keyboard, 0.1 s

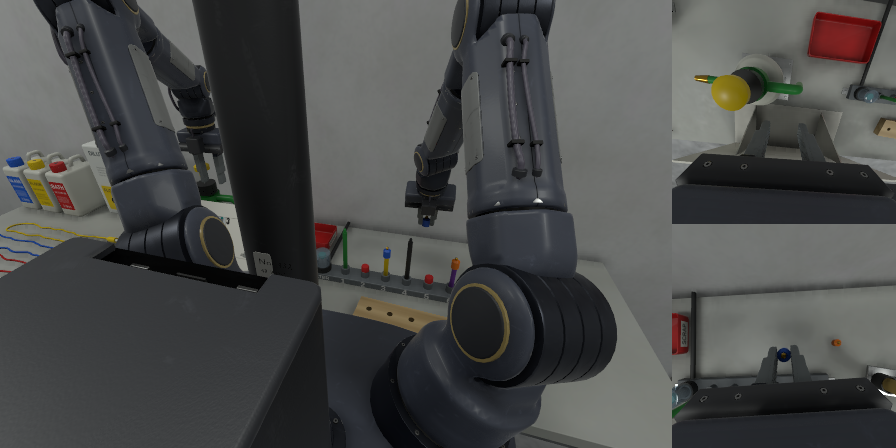R 222 449 747, 11 91 39, 96 0 -27, 18. L -319 332 781, 0 100 0, 96 0 -26, 39. Base. Camera 613, -1 52 85, 100 3 0

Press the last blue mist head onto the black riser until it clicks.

R> a11 r13 s15 x18
